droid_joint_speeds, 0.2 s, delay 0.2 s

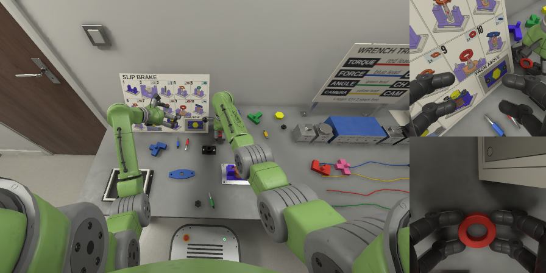R joints -15 33 19 35 33 -105 47, 617 -57 -3, 0 0 -100, 100 1 0, 28, tips 19 -23 130, 18 21 130, -18 21 130, -18 -22 130. L joints 15 -5 35 88 71 -102 75, 606 171 169, 59 -50 -63, -64 -77 0, 52, tips 18 34 134, 18 -34 133, -18 -33 133, -18 34 134. Torso joints 727. Base. Head 2 57. Camera 104 4 760, 55 2 -84, 4 -100 0

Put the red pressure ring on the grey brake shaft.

[0.00, -0.01, 0.05, 0.01, 0.03, -0.06, 0.03, 0.91, 0.000, 0.000, 0.000, 0.000, 0.000, 0.000, 0.000, 0.000, 0.000, 0.000, 0.000, 0.000, 0.00, 0.00, 0.00, 0.00, 0.00, 0.00, 0.00, 0.59, 0.000, 0.000, 0.000, 0.000, 0.000, 0.000, 0.000, 0.000, 0.000, 0.000, 0.000, 0.000, 0.000, 0.000, 0.000, 0.00, 0.00, 0.00]
